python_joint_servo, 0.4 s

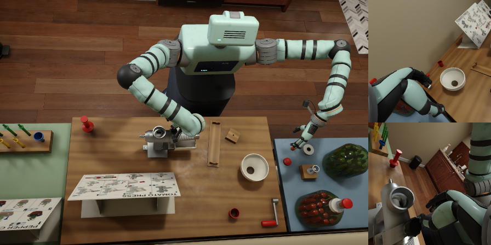R joints 133 67 -112 111 -90 129 -16, 389 -227 1001, 0 0 -100, -89 -46 0, 22, tips 20 30 102, 18 64 105, 4 64 106. L joints 134 102 -115 111 134 -56 23, 500 297 1030, -9 -23 -97, -92 39 0, 52, tips 13 -7 104, 17 -72 105, 4 -71 105. Torso joints 171. Base. Camera 859 -369 2173, -37 15 -92, 11 99 12
right.servo_j([2.316, 1.166, -1.953, 1.930, -1.576, 2.257, -0.285])
right.gripper.move(0.022)
right.move_thumb(0.020, 0.030, 0.102)
right.move_index(0.018, 0.064, 0.105)
right.move_middle(0.004, 0.064, 0.106)
left.servo_j([2.331, 1.773, -2.008, 1.938, 2.334, -0.976, 0.398])
left.gripper.move(0.052)
left.move_thumb(0.013, -0.007, 0.104)
left.move_index(0.017, -0.072, 0.105)
left.move_middle(0.004, -0.071, 0.105)
torso.move(0.171)
base.move(0.000, 0.000, 0.000)

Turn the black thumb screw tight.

right.servo_j([2.312, 1.132, -1.982, 1.846, -1.606, 2.281, -0.369])
right.gripper.move(0.039)
right.move_thumb(0.006, 0.011, 0.104)
left.servo_j([2.327, 1.764, -2.009, 1.930, 2.337, -0.972, 0.393])
left.move_index(0.017, -0.071, 0.105)
